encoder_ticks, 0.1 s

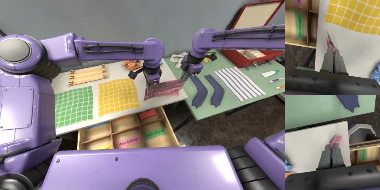R joints 155 31 21 108 -21 -74 -54, 477 -249 242, 0 0 -100, -97 -26 0, 8. L joints 117 11 77 95 -35 -97 33, 422 -49 242, 0 0 -100, 97 26 0, 7. Torso joints 692. Base. Camera 119 -2 651, 53 -2 -85, -3 -100 0
3814,2401,2282,3278,1813,1207,1432,8,3379,2172,2922,3130,1652,947,2425,7,692,0,0,2048

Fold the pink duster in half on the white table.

3808,2401,2281,3281,1805,1217,1431,7,3373,2172,2918,3133,1642,954,2424,4,692,0,0,2048
